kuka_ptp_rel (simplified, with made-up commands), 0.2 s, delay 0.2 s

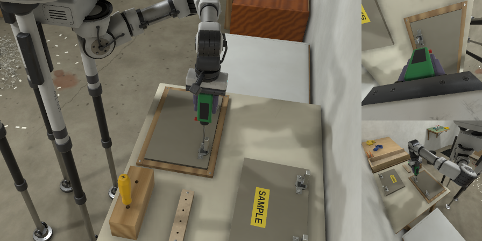R joints -36 103 76 114 72 98 8, 632 -166 181, 0 0 -100, -100 -2 0, 42. Torso joints 637. Base. Camera 757 -1049 999, -16 70 -70, 98 22 0

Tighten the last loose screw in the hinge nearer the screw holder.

PTP_REL {A1 -0.09, A2 -0.09, A3 0.10, A4 0.25, A5 0.10, A6 -0.12, A7 -0.11}
GRIP(32.1)
